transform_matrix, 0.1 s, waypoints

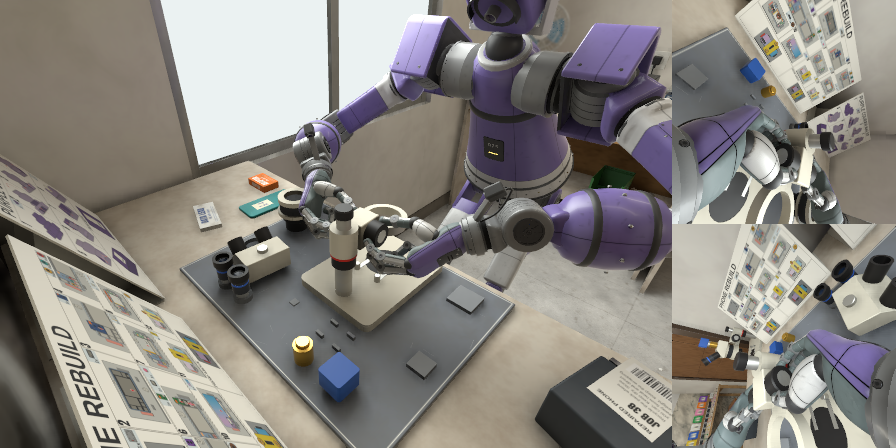R 526 -44 145, -2 100 -6, 88 -1 -48, 32, tips 14 24 124, 26 72 125, 5 70 125, -10 43 56. L 523 37 150, 10 -100 -2, -80 -9 59, 32, tips 15 -24 124, 23 -70 125, 5 -72 125, -10 -43 56. Base. Camera 932 361 514, -58 -60 -55, -72 69 -1
right matrix: 0.479 0.877 -0.019 0.526 0.058 -0.009 0.998 -0.044 0.876 -0.480 -0.055 0.145; gripper: 0.032; thumb: 0.014 0.024 0.124; index: 0.026 0.072 0.125; middle: 0.005 0.070 0.125; ring: -0.010 0.043 0.056
left matrix: 0.588 -0.803 0.096 0.523 0.037 -0.092 -0.995 0.037 0.808 0.588 -0.025 0.150; gripper: 0.032; thumb: 0.015 -0.024 0.124; index: 0.023 -0.070 0.125; middle: 0.005 -0.072 0.125; ring: -0.010 -0.043 0.056
base: 0.000 0.000 0.000

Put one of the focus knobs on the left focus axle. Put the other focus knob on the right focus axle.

right matrix: 0.479 0.878 -0.011 0.527 0.055 -0.018 0.998 -0.044 0.876 -0.479 -0.057 0.145; gripper: 0.017; thumb: 0.015 0.034 0.122; index: 0.025 0.067 0.124; middle: 0.005 0.065 0.124; ring: -0.010 0.042 0.057
left matrix: 0.591 -0.800 0.100 0.522 0.033 -0.100 -0.994 0.036 0.806 0.591 -0.032 0.150; gripper: 0.017; thumb: 0.016 -0.034 0.122; index: 0.023 -0.065 0.124; middle: 0.005 -0.067 0.124
